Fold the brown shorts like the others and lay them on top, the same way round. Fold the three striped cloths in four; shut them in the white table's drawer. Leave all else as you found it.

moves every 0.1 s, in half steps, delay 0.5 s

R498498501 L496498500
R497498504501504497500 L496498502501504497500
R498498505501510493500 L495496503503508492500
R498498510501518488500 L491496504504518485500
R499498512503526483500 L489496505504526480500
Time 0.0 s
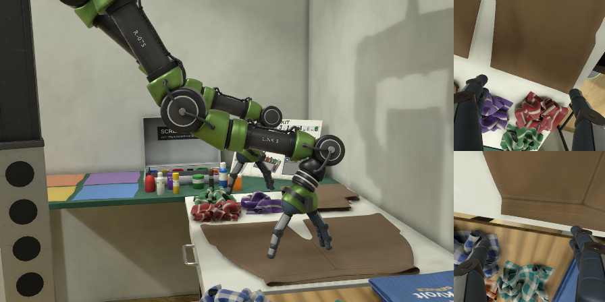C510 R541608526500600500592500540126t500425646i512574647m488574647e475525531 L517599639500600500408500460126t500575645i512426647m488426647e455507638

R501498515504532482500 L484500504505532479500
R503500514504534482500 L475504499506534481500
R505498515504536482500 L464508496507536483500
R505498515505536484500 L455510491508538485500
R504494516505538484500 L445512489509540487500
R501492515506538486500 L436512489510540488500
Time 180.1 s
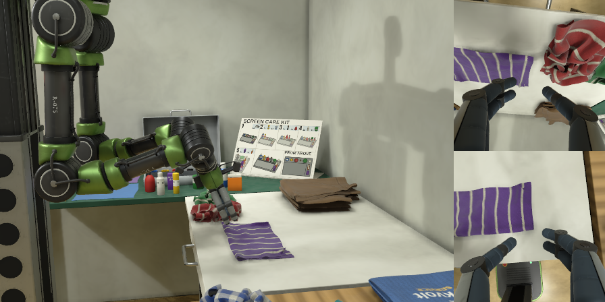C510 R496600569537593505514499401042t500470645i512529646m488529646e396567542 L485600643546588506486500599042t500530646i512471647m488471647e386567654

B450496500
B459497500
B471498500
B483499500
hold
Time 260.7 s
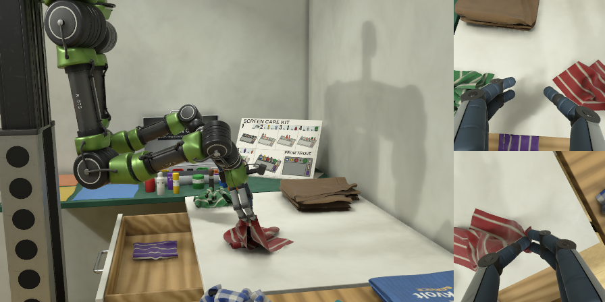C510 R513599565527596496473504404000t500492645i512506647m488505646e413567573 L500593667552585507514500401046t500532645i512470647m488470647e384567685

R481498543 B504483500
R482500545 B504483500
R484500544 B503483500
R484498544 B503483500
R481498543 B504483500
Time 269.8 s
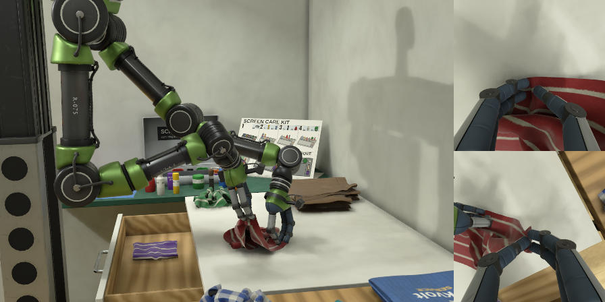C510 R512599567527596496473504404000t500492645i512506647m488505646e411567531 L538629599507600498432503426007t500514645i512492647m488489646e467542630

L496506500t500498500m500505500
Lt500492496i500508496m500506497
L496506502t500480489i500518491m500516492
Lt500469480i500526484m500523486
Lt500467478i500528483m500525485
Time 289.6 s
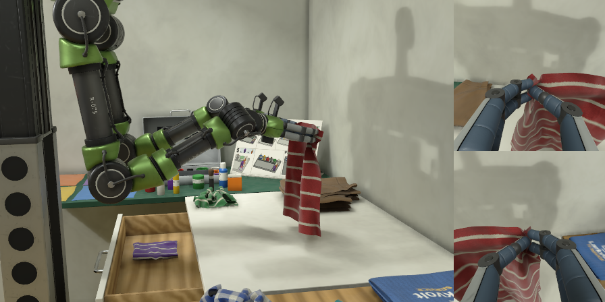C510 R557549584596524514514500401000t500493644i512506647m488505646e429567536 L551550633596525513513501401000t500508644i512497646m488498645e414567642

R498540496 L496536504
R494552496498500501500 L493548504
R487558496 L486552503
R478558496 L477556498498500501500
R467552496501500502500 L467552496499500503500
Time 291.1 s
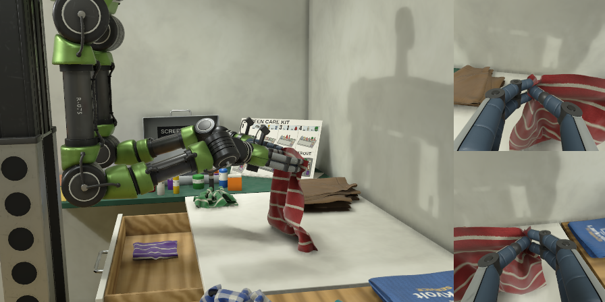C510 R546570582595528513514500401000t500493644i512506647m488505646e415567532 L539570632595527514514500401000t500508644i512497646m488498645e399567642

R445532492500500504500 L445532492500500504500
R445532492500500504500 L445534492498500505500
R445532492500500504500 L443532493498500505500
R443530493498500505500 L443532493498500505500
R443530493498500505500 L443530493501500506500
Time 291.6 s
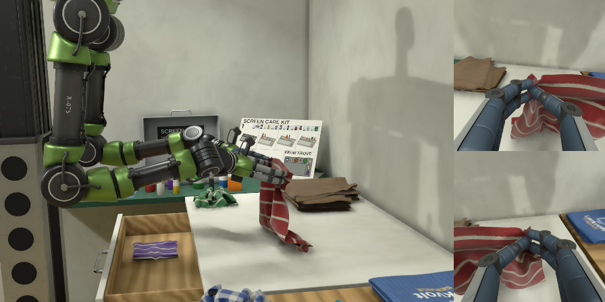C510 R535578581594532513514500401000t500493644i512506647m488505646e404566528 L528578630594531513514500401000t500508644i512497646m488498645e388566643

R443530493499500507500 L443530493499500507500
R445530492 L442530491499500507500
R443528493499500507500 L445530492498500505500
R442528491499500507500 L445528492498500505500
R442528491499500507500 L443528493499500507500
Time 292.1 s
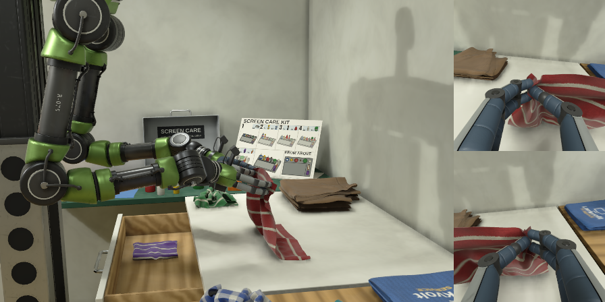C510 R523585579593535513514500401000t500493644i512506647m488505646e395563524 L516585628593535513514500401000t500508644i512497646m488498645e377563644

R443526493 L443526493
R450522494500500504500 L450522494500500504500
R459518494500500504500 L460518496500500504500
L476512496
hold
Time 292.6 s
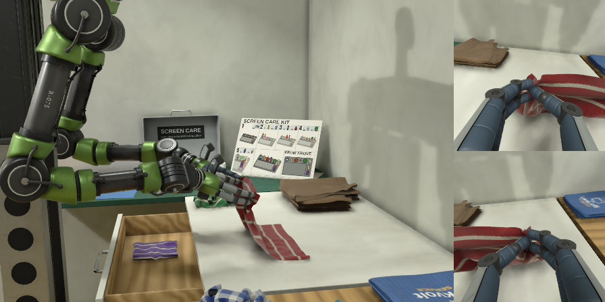C510 R512591577591540513514500401000t500493644i512506647m488505646e386560518 L505591627591539513514499401000t500508644i512497646m488498645e367560646

R497502499 L497502499
hold
hold
hold
hold
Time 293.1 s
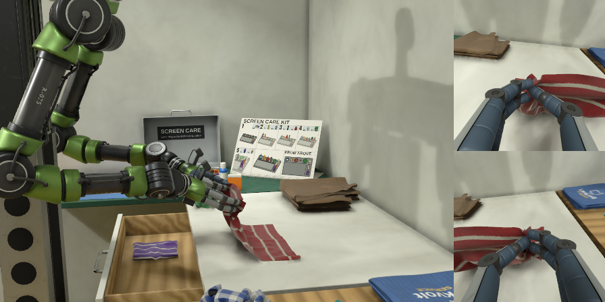C510 R503595576590542513514500401000t500493644i512506647m488505646e380556513 L496595626590542513514500401000t500508644i512497646m488498645e360556649

R500500500
hold
R501502502
hold
R500500500
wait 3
R503500501498500505500 L502500499500500504500
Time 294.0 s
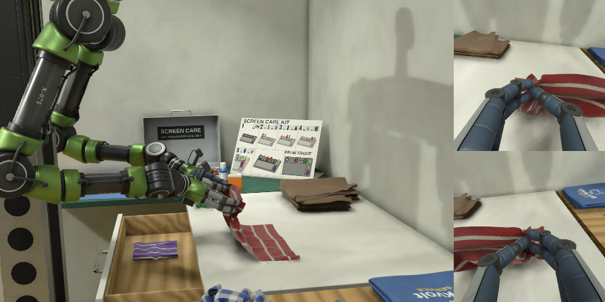C510 R503595576590542513514500401000t500493644i512506647m488505646e380556513 L496595626590542513514500401000t500508644i512497646m488498645e360556650

R507500501497500513500 L507500501499500512500
R513500500496500520500 L513500503496500520500
R518502500497500526500 L517502503496500527500
R522504500496500529500 L522504504496500529500
R525508501496500531500 L525508505497500530500
R530514503496500531500 L530514507496500531500
R535518503495500530500 L535520507496500531500
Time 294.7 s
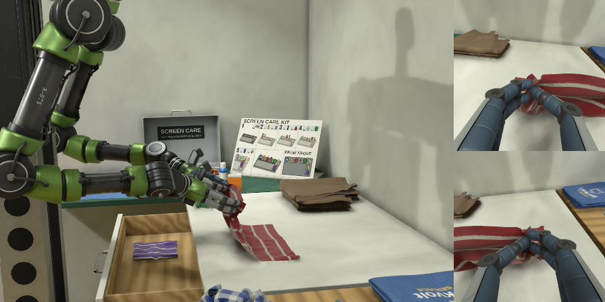C510 R503595576589545512514500401000t500493644i512506647m488505646e380556513 L496595625589544513514500401000t500508644i512497646m488498645e360556649

R538524504496500527500 L538524505496500529500m500521487
R539528503495500525500 L538528505497500526500
R540530504496500524500 L538530505498500523500
R538532505497500521500 L538532505497500521500
R537532506497500521500 L538532504496500520500
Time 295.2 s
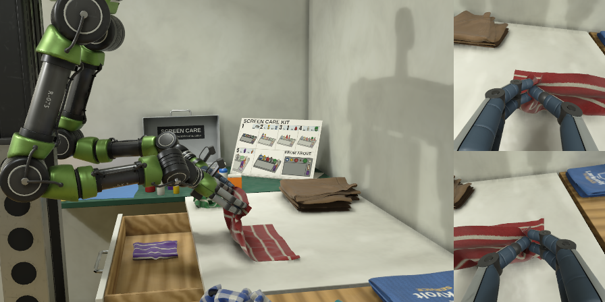C510 R507597576578562511514500401000t500493644i512506647m488505646e387560520 L500597626578561511514500401000t500508644i512497646m488499645e369560646

R536532504497500521500 L538532504496500520500
R538532504497500521500 L536530504497500521500
R538532504497500521500 L536530504497500521500
R538530504497500521500 L536530504498500523500
R538530505496500524500 L538532505496500524500
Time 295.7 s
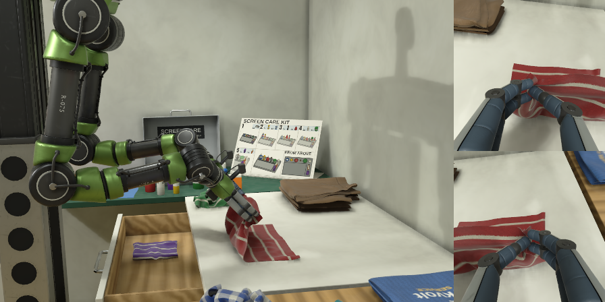C510 R515604577565575509514499401000t500493644i512506647m488505646e400565526 L508604627566575509514500401000t500508644i512497646m488499645e383565643

R537530506497500526500 L538530505496498527500
R538530505496500527500 L538530505496498527500
R538532505496498527500 L537532506496498529500
R538532505496498527500 L536532504496500529500
R538532505496498527500 L536532504496500527500
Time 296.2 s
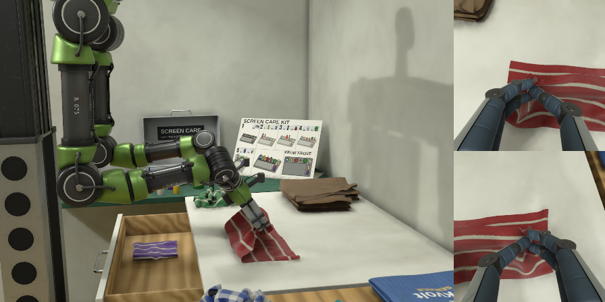C510 R523611578553584507514500401000t500493644i512506647m488505646e414567531 L516611628553584507514500401000t500508644i512497646m488499645e398567642

R538530505496500529500 L538530504496500527500
R538530505496500529500 L537530506496500527500
R536530504496500527500 L536530504497500526500
R531526504496500522500 L531526504498500523500
R524520504497500517500 L524520504498500519500
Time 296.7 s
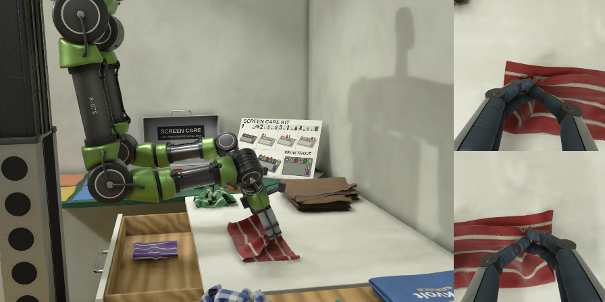C510 R531618579536593505515499401000t500493644i512506647m488505646e430566536 L524618629536593505515500401000t500508644i512497646m488499644e415566643

R514510502499500512500 L514512502
hold
hold
hold
hold
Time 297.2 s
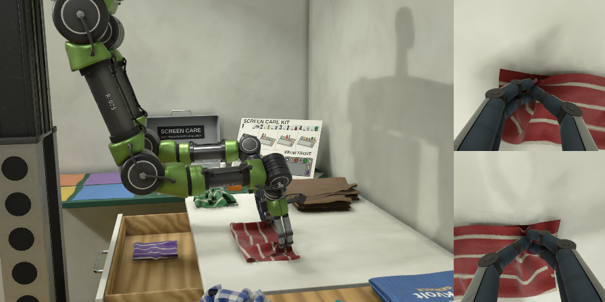C510 R538625580519598502515499401000t500493644i512506647m488505646e448562541 L531624630519598503515500401000t500508644i512497646m488499644e433563643

L498498501
R500502500498500501500 L500500500502500504500
R500504500496502504500 L500502500504500507500
R500506500493502508500 L502504499505500511500
R500506500491502509500 L500506500506500513500
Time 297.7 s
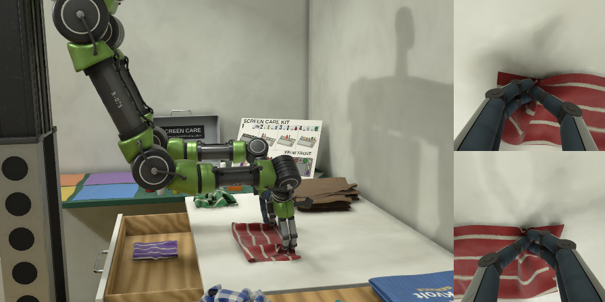C510 R541627581512599501515500401000t500493644i512506647m488505646e453560542 L533627631513599502515500401000t500508644i512497646m488499644e438561644

R500504500491502509500 L500506500505500511500
L500502500504500507500
R498500501
hold
hold
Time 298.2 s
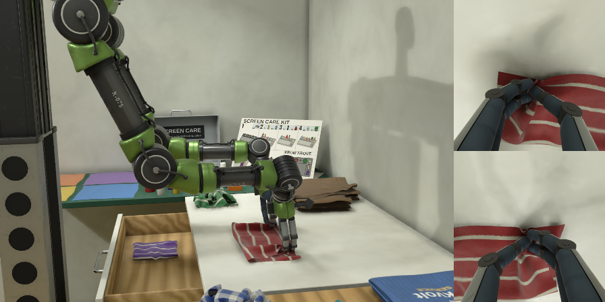C510 R541627581510600499514498401000t500493644i512506647m488505646e455560542 L533627631510599503515502401000t500508644i512497646m488499644e440560644

Rt500530481i500475486m500478487 Lt500472482i500524485m500520489
Rt500519488i500485491m500488492 Lt500482489i500513491m500509494
Rt500496498i500506498m500508499 Lt500504499i500491499m500488501
Rt500479501i500521500m500522501 Lt500520501i500477500m500477502
Rt500475502i500524501m500525502 Lt500524503i500473501m500477503
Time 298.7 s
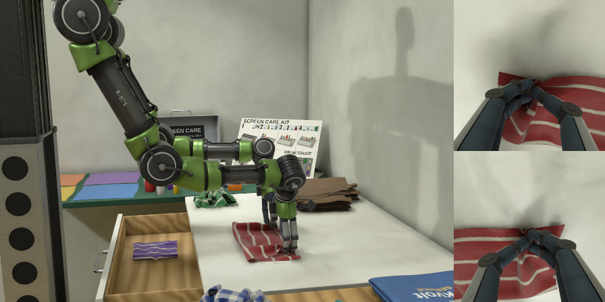C510 R541628581506600496514495401000t500493644i512506647m488505646e457558543 L534628631504600506515505401000t500508644i512497646m488499644e443559643

Lm500478502
Rt500492500i500509500m500509500 Lt500508501i500490500m500489501
Rt500497500i500502500m500502500
hold
R498500496t500500501 L498500501t500499500i500501500
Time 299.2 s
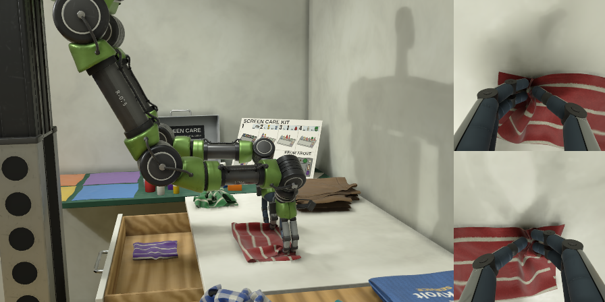C510 R541628581506600495514495401017t500483644i512516646m488516646e457558543 L534628631504600506515505401016t500518644i512485646m488486645e443559643

R499500494 L497500504
R498500492 L496500506
R498500492 L497500508
R500500491t500501500 L497502508
R500500491 L497502508
R500500491 L497500508
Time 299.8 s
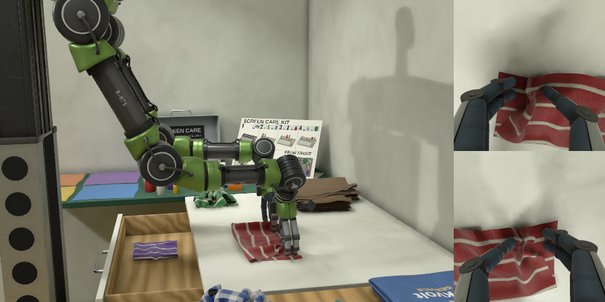C510 R541628581506600496514495401043t500469645i512529646m488529647e457558543 L534628631504600506515505401043t500531646i512470646m488471647e443559643

R500500491 L497500508
R500500491 L497500508
R500498491t500501499 L497500508
R498500492 L497500508
R498498492t500502499 L497500508t500499499
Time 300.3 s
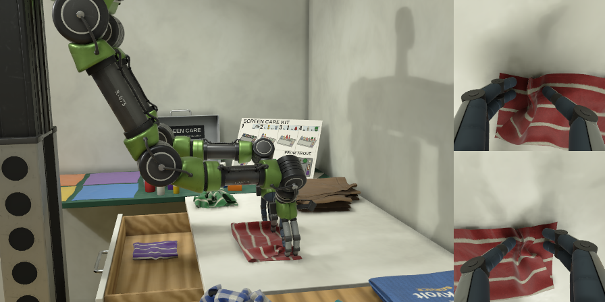C510 R541628579506600496514495401043t500469646i512529647m488529647e457558543 L533628632504600506515505401042t500530646i512471646m488471647e443559644

R498500492 L496500509
R500500491 L496500509
R500500491 L496498509t500497500
R500500491t500503500 L497498508t500496500
L499500507t500495500
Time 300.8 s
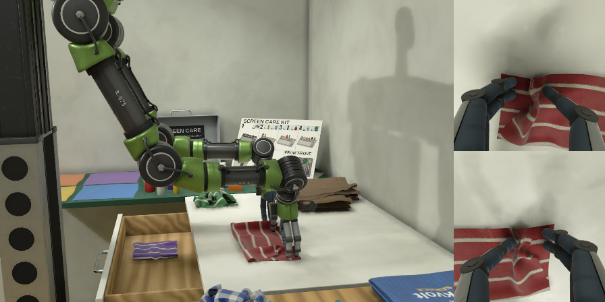C510 R541628578506600496514495401043t500469645i512529647m488529647e457559542 L533628634504600506515505401043t500531646i512471646m488471647e443559644

Lt500494499
Lt500494499
hold
Rt500504500 Lt500495499
hold
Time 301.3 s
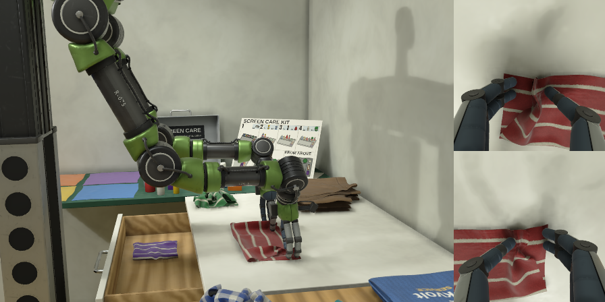C510 R542628576506600496514495401044t500469645i512529647m488529647e457559542 L533628635504600506515505401045t500534646i512471646m488471647e442559645

L497500499500500500500t500497500
Lt500498500
R497498499502500499500t500502500 L497496499498500501500
R497494499504500500500 L498492501496500500500t500499500
R497488499508500503500 L500488500489502501500
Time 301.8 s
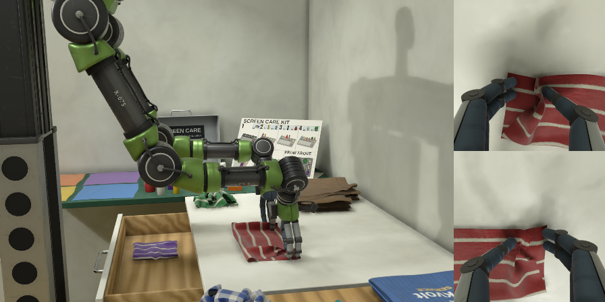C510 R542628576506600496514495401042t500470645i512529647m488529647e457559542 L533628636504600506515505401041t500529645i512471646m488471647e442559645

R497482499513498504500t500501500 L499482498485502501500t500501500
R496480502517498507500t500499500 L499480494481502503500t500502500
R495482503519498506500t500498500 L498482492480500501500
R495484507519500506500 L499486489480500501500
R494486510515500504500 L500490487484500499500
R492488515513500503500 L500492482488500499500
R492492520508500503500 L499494480491500500500
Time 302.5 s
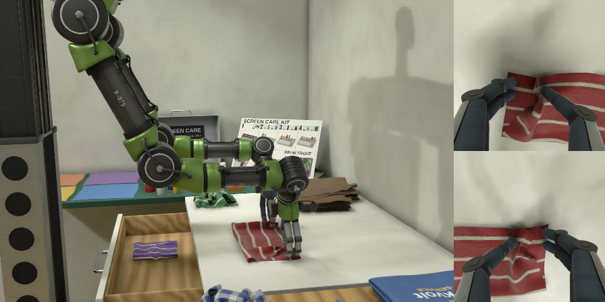C510 R542627576505600500514499401040t500472646i512529647m488529647e457559541 L533627636504600501514500401040t500528645i512471646m488471647e443559646

R491494522507500501500 L498496479493500499500
R491498522 L500498478
R492502520504500500500 L499502476
R491508518 L501504475
R494512514 L500506478
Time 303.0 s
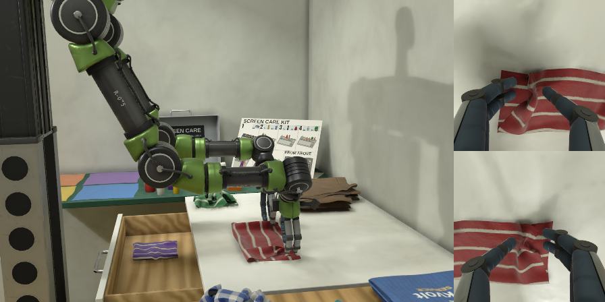C510 R541624577501599512514512402042t500470646i512529647m488529647e458559539 L533625633503599488514488402041t500530645i512471646m488471647e444558647

R494512510 L500506482
R496510506 L498506487
hold
hold
hold
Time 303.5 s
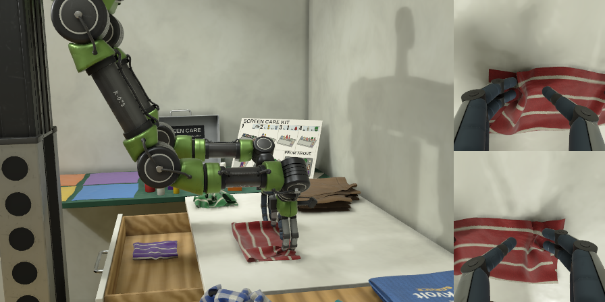C510 R539624582500599515514515402042t500470646i512529647m488529647e457559540 L533625628504599485514485402041t500530645i512471646m488471647e444558646

hold
hold
R497498499
hold
hold
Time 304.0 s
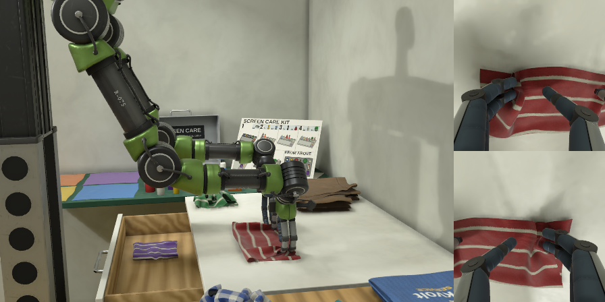C510 R539626583500599516514516402042t500470646i512529647m488529647e457559541 L534626626504599485514485402041t500530645i512471646m488471647e444558645

hold
R497500499 L499500498
hold
R498502501 L499502498
R498502501
R498502501 L497502499
R498502501
R498502501 L497502499
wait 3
L498498501498500501500
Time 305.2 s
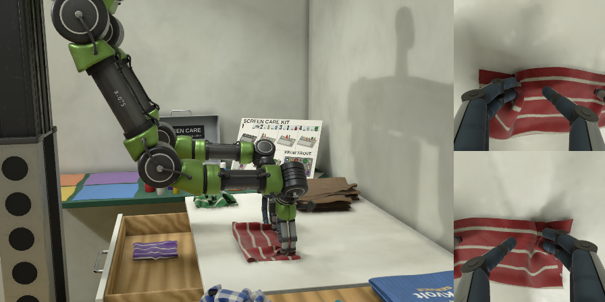C510 R539627583500599516514516402042t500470646i512529647m488529647e457559541 L534626626504599485514485402041t500530645i512471646m488471647e444558645

R499500498498500505500 L500500500497502504500
R500502500497500508500 L500500500496502506500
R502502499498500510500 L500502500498502510500
R500504500499500512500 L500500500498500510500
R500502500 L500500500499500507500
R498502501 L497502499i500499500
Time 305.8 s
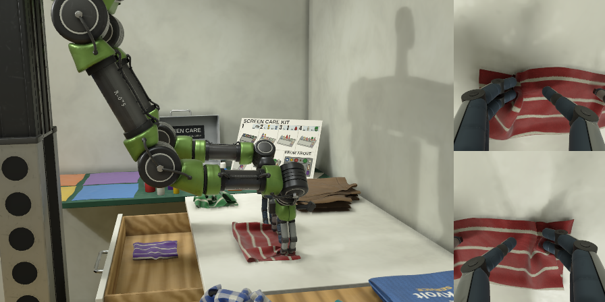C510 R539627584500599516514516402042t500470646i512529647m488529647e458559541 L534627626503599485514485402041t500530645i512471646m488471647e444558645

hold
L497502499
Ri500501501
L500502500i500499501
R498500496i500502501 L498502505
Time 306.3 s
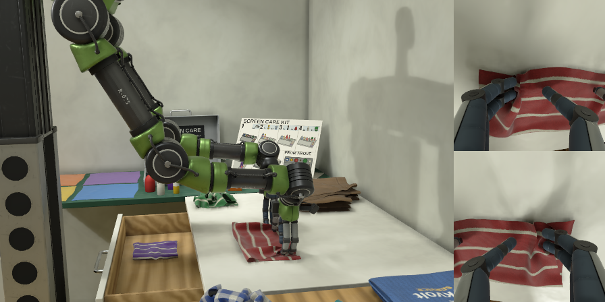C510 R539628583493599515513515402041t500470646i512528646m488529647e462556542 L534627626498599483514484402041t500530645i512471646m488471647e448556646

R499502494 L497502508
R500502491 L497502513
R502502490 L497502513
R502502490 L496502515
R502502490i500504501 L496504515i500496501
R502502490i500505501 L496504515i500495501
R503502487 L496502515i500493502
